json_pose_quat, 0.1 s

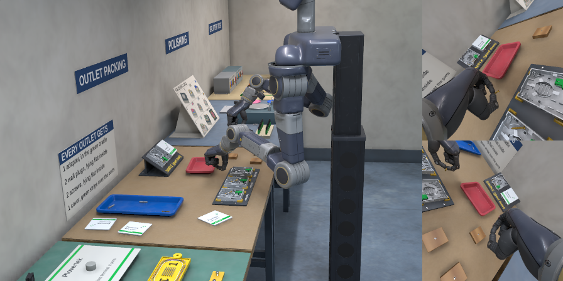R 347 -397 126, 1 0 -100, 87 49 0, 0, tips 17 39 106, 19 51 108, 6 43 69, -10 41 61, -21 40 55. L 382 -91 46, 10 -14 -98, -81 56 -16, 0, tips 18 -37 106, 20 -51 108, 7 -44 67, -10 -42 59, -21 -40 54. Base. Camera -10 1887 756, 20 -94 -28, -98 -19 -4
{"right": {"position": [0.347, -0.397, 0.126], "rotation": [0.003, 0.507, 0.862, 0.000], "gripper": 0.000, "thumb": [0.017, 0.039, 0.106], "index": [0.019, 0.051, 0.108], "middle": [0.006, 0.043, 0.069], "ring": [-0.010, 0.041, 0.061], "little": [-0.021, 0.040, 0.055]}, "left": {"position": [0.382, -0.091, 0.046], "rotation": [0.010, -0.461, 0.883, -0.086], "gripper": 0.000, "thumb": [0.018, -0.037, 0.106], "index": [0.020, -0.051, 0.108], "middle": [0.007, -0.044, 0.067], "ring": [-0.010, -0.042, 0.059], "little": [-0.021, -0.040, 0.054]}, "base": [0.000, 0.000, 0.000]}

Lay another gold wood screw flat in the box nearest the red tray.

{"right": {"thumb": [0.018, 0.041, 0.105], "index": [0.019, 0.050, 0.106], "ring": [-0.010, 0.042, 0.061]}, "left": {"position": [0.351, -0.137, 0.046], "rotation": [0.001, -0.394, 0.913, -0.100], "thumb": [0.018, -0.039, 0.105], "index": [0.020, -0.048, 0.106], "middle": [0.007, -0.044, 0.068]}}
